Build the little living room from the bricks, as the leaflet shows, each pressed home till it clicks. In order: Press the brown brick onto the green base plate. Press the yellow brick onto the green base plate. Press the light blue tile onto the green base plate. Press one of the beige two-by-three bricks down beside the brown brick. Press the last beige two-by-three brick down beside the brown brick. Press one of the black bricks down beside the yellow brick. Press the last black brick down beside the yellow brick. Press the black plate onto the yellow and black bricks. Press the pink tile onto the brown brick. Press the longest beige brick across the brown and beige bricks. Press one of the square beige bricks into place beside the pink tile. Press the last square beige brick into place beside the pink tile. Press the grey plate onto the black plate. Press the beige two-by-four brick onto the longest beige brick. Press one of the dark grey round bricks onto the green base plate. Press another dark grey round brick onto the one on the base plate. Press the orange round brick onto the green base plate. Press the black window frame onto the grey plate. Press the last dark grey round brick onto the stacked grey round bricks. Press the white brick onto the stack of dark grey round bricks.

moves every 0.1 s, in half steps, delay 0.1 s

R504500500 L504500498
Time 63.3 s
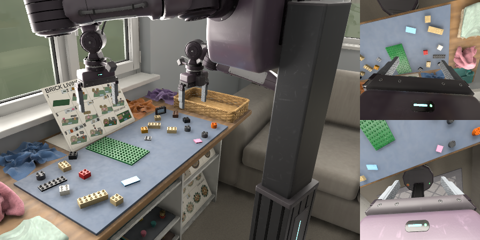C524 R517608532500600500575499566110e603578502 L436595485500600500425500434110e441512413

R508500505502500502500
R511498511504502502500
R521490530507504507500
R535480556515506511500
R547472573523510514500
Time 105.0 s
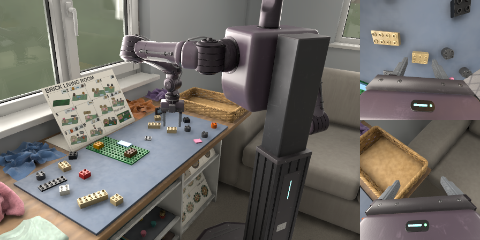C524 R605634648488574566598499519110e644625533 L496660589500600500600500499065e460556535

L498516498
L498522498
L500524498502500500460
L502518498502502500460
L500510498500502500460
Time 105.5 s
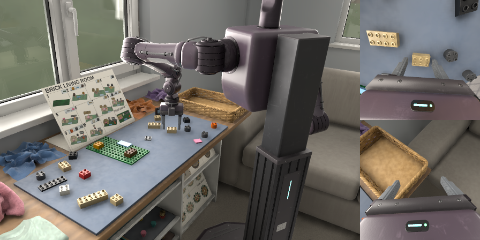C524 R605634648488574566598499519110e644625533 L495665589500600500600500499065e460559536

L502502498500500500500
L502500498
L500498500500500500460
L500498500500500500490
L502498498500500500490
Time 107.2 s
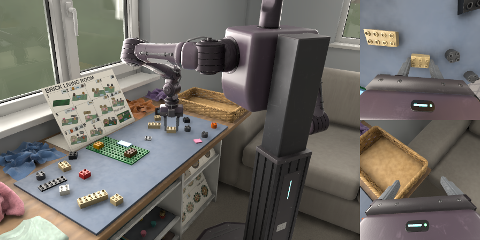C524 R605634649488574566598499519110e644625533 L495664588500600500600500502046e459558534

L468454433502470500500
L454450407500460500500
L446456392498452500500
L442470388498448500500
L442482388500448500500e499494361
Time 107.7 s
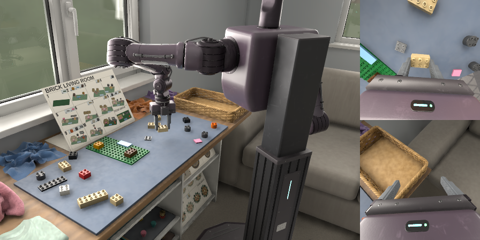C524 R605633648488574566598499519110e643625533 L482653563500600501592500540046e452554502

L442492386500448500500
L444498386500448500500
L446500390498450500500
L449500399498454500500
L458508416498462502500
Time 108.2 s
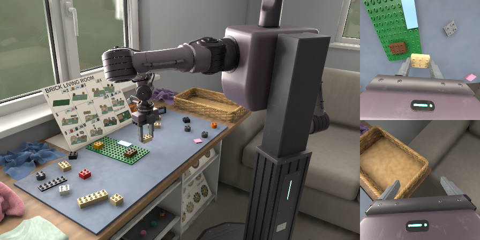C524 R605633648488574566598499519110e644624533 L466652533501600501563499578046e461556465

L470516437500472502500
L481524464500482500500e519504474
L492530483500492500500e504506496
L499528494
L502522498
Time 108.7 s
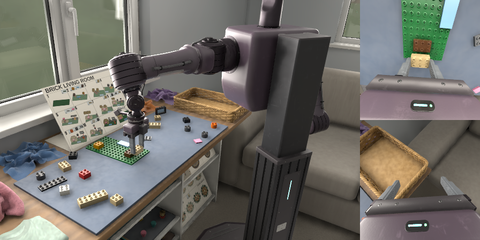C524 R605634648488574566598499519110e644625533 L461659524500600500550500586046e466556458

L502514498
L502506498
L502500500
hold
hold
hold
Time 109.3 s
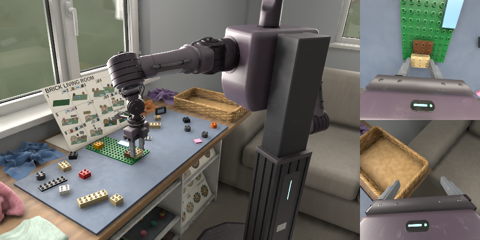C524 R605633648488574566598499519110e644625533 L461661524500600500551500586046e465556459

hold
hold
L504498500
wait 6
L500502504500498500500
L497506508498498500500
L497508506
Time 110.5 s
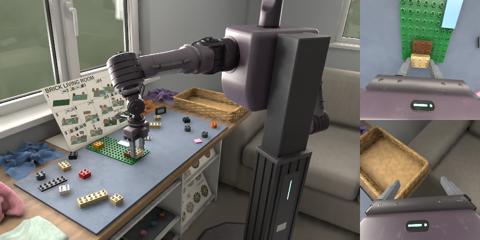C524 R605633648488574566598499519110e644625533 L461662524500600500550500587046e464556461

L498506502
L500502498
L500500496
L502500500
L506500505
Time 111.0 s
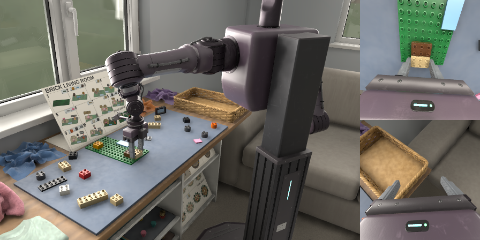C524 R605633648488574566598499519110e644624533 L460663525500600500550500587046e463556462

L504502502
L502504496
L500514496
L500522496
L500520496
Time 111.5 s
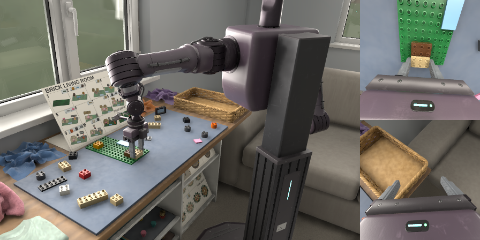C524 R606633648488574566598499519110e644624533 L460664526500600500550500587047e462556463

hold
hold
hold
L502506498500500500514
L502496498500500500508
hold
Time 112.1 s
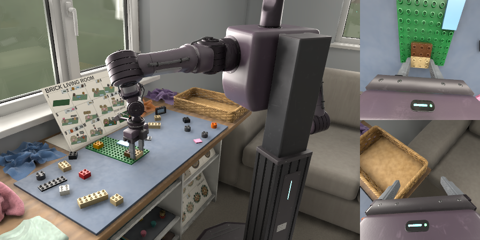C524 R605634648488574566598499519110e644625534 L460664526500600500550500587046e463556463

L502496500
hold
hold
hold
hold
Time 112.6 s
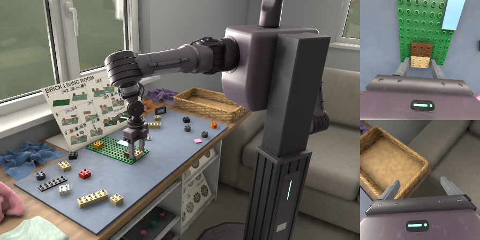C524 R605633648488574566598499519110e644625533 L460664526500600500550500587054e463556463

L502490498
L502480498
L496462498500496500500
L486448495500490500510
L463442486500478500500
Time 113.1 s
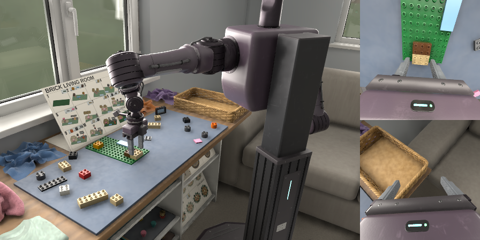C524 R605633648488574566598499519110e644624533 L459657525500600500547500588054e465556459

L436444478500464500500
L411454467500450500500
L393468462500440500500e500490496
L387486461500436500500e491486509
L387502461498438502500
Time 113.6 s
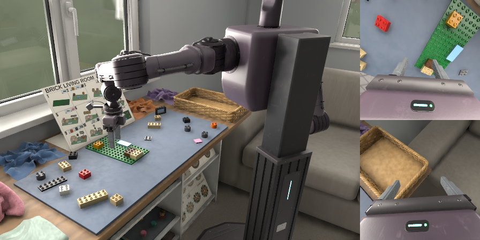C524 R605633648488574566598499519110e644625533 L434646516501600501500499600064e467554456

L385518461498436502500
L385530461500436502500
L389538461500438502500
L397540462500442502500
L414534470500454502500
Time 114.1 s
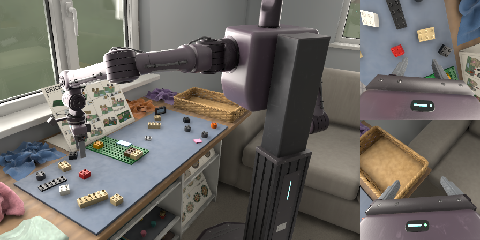C524 R605633648488574566598499519110e643625533 L402655506501600500444500583064e459555469

L438526478500466502500
L465516489500480502500
L485506493500490502500
L496500496
hold
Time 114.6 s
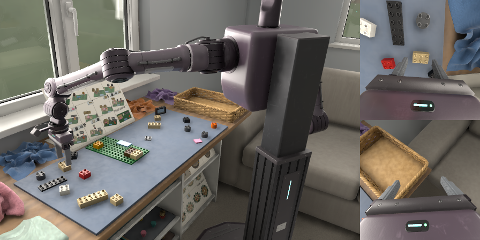C524 R605633648488574566598499519110e643625533 L393659503500600501430500571064e456557478

hold
L502498500
L502500500
L502506500
L500514500498502502500
L500522500
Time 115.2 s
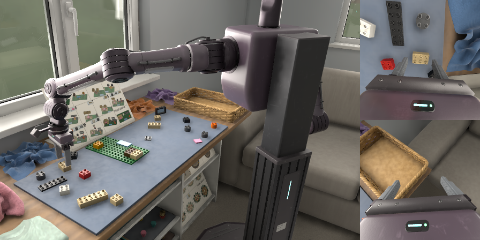C524 R605633648488574566598499519110e643625533 L392661503500600500430500572064e455558479

L502524498500500500460
L502516498500500500460
L502508498500500500460
L502502500
L502500500500500500460
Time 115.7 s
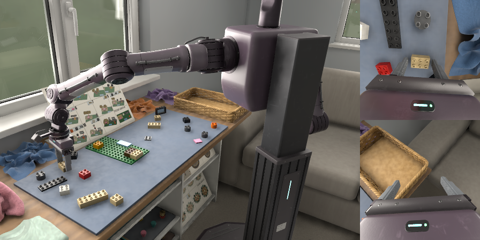C524 R605633648488574566598499519110e643625533 L392666503500600500431500572049e455559482

L504498500500500500490
L504498498500500500490
L502498498500500500490
hold
hold
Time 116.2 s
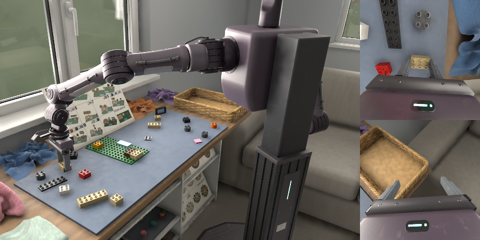C524 R605633648488574566598499519110e643625533 L392666503500600499431500572046e455559482

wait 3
L510492503500504500500
L519482510500512500500
L542466522500528500500
L567454536500544500500
L592450551502560500500
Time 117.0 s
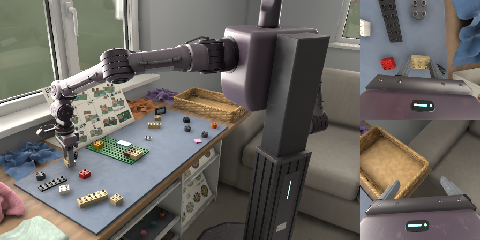C524 R605633648488574566598499519110e643625533 L400660508500600499447500585046e457556473

L609454560500572498500
L614468565500578498500
L614482567500578498500
L611494563500576498500
L605500558500572500500
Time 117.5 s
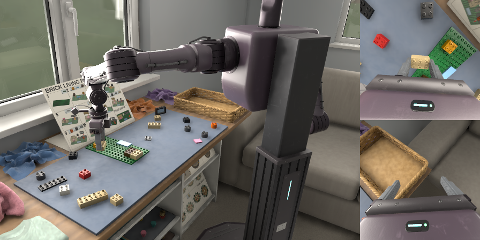C524 R605634648488574566598499519110e644625533 L430652525500600500515500599046e461554465

L588506548500558500500
L565514536500544498500
L538524522500526498500
L519532510500512500500
L508528503
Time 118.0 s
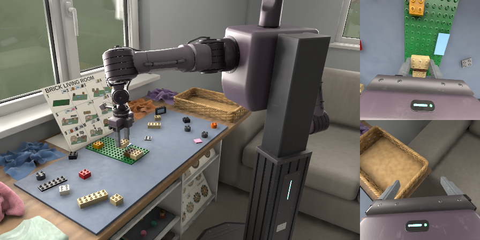C524 R605634648488574566598499519110e644625533 L445658534500600499549501587046e459555470

L504522498
L502512498
L502504500
hold
hold
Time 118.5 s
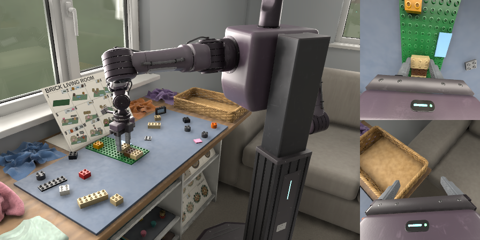C524 R605633648488574566598499519110e644625533 L445661534500600500549501587046e458555471

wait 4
L506504497
L508510497502502500500
L506510497
L504506498
L502502496
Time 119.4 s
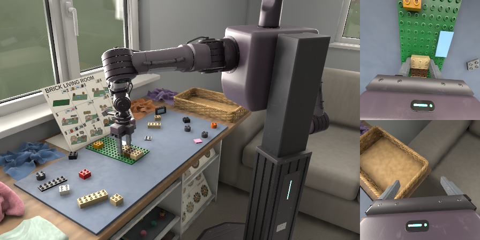C524 R605633648488574566598499519110e644625533 L446663534500600501550500587046e458555471

hold
L504500498
L506500503
L504502502
L502506500
L500516498
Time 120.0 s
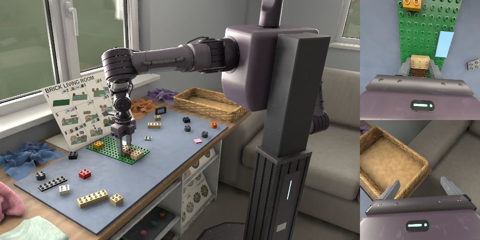C524 R605633648488574566598499519110e644625533 L446663534500600500550500587046e458556471

L500524498
L500522498
hold
hold
L502508498500500498514
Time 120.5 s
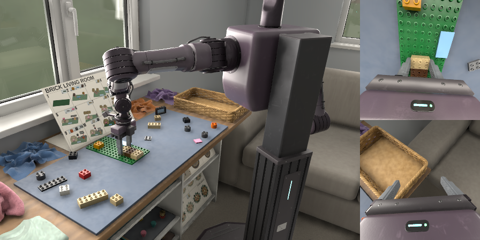C524 R606634648487574566598500519110e644625534 L446664534499600501550500587047e458556472

L502498498500500498508
L502496498
L502496498500500500500
hold
hold
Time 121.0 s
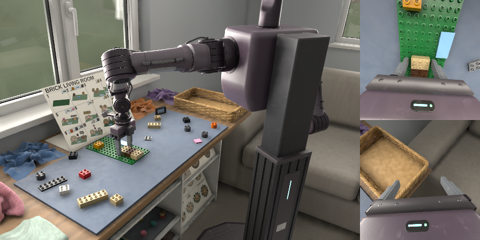C524 R605633648488574566598499519110e644625533 L446664534500600500550500587060e458556472

hold
L502498500
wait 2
L502490500
L502480500
L496464498500498500500
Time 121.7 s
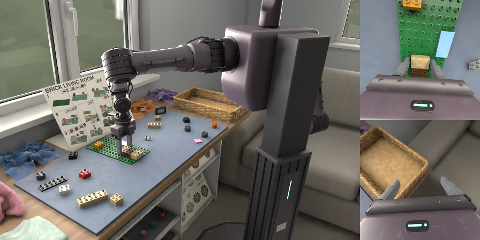C524 R605633648488574566598499519110e644625533 L446663534500600500550500587055e458555471

L486448495500494500494
L459440490500482500500
L431444485500472500500
L403458481500464500504
L386476477498456500500
